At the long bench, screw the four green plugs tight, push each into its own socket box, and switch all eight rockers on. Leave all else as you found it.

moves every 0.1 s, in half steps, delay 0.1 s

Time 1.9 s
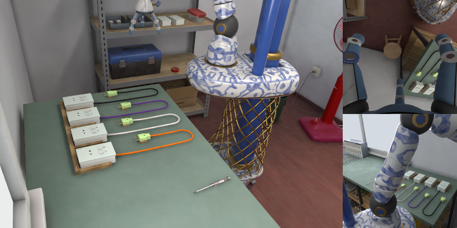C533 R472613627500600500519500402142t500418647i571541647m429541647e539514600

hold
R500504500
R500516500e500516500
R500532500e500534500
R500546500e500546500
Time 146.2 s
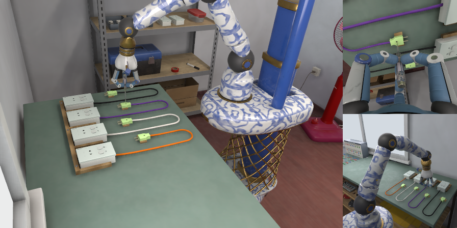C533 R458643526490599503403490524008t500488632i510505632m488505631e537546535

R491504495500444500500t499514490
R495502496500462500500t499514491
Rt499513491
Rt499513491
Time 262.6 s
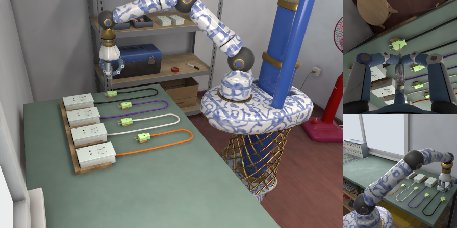C533 R441645551500600504586502448007t500490631i508506631m488506631e518564565

R500504500t499507495
Rt499507495
Rt499507496
Rt499507496
R500500500500502500500t499507496m525492477
R500500500500514500500t499507496
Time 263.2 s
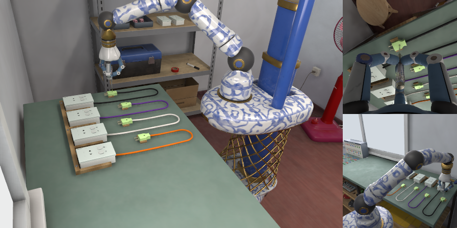C533 R441646551500600504585502448007t500490631i508506631m488507631e518564565

R501500498500524500500t499507496
R501500498500518500500t499507496
Rt499507496
Rt499507496
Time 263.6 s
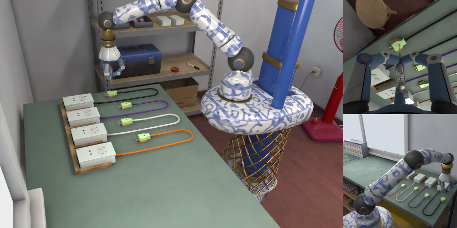C533 R441646551501600504579502438007t500490631i509506631m488507631e518564564

Rt499507496
R500500500500504500500t499507495
R500502500500528500500t499507495
R498502499500548500500t499507495e495504496
R498502499500538500500t499507496
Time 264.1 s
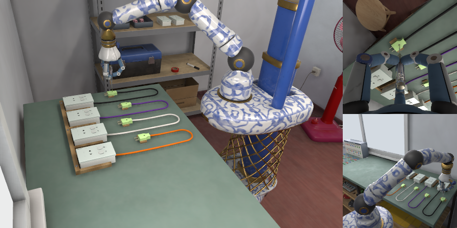C533 R441646551501600504567502426007t500490631i509506631m488507631e517564564

Rt499507496
Rt499507496
Rt499507496
R502502501500496500500t499507496
R499502502500480500500t499507496
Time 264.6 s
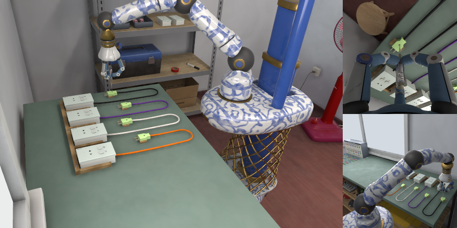C533 R441646551502600503561502421007t500490631i509506631m488507631e517564564

R499500504500466500500t499507496
R499500502500472500500t499507496
Rt499507495i480496485
Rt499507495
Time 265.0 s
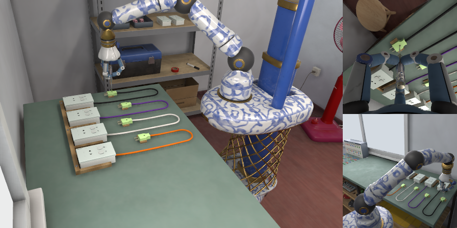C533 R440646551501600504574502433007t500490631i509505631m488507631e517564565

Rt499507496
R500500500501498498500t499507496
R500500500501486498500t499507496
R501500498500476500500t499507495
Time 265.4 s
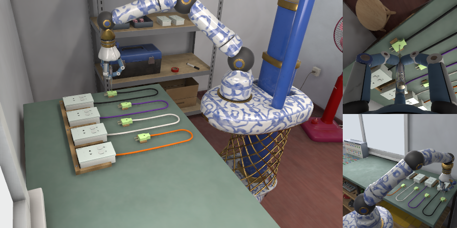C533 R440646551502600504577501436007t500490631i509505631m488507631e517565565

R501500498500482500500t499507496
R501500498500492500500t499507496
R500500500t499507496
Rt499507496
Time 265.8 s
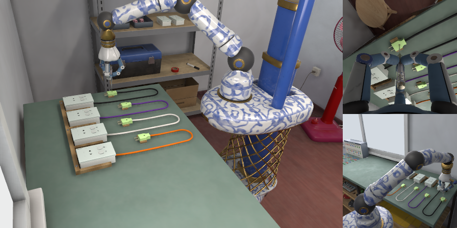C533 R441646551501600504582501443007t500490631i509505631m489507631e517565565

R500500500500504500500t499507496m525491478
R500502500500516500500t499507496
R499504502500526500500t499507496
R499504502500522500500t499507496
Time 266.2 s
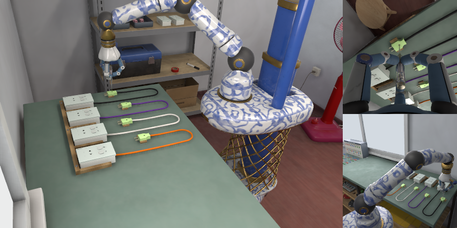C533 R441646551501600504576502435007t500490631i509505631m489508630e517565565

Rt499507496
Rt499507496
Rt499507496
R500504500500504500500t499507496
R500504500500522500500t499507496
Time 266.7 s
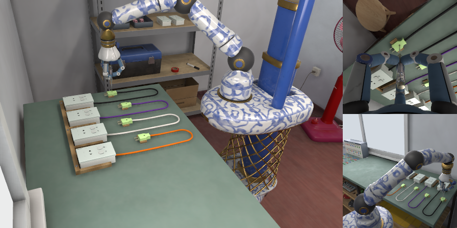C533 R440646551501600504573502432007t500490631i509505631m489508630e517565564

R500504500500540500500t499507496
R501504498500534500500t499507496
R500504500t499507496i479497485
Rt499507496m524490478
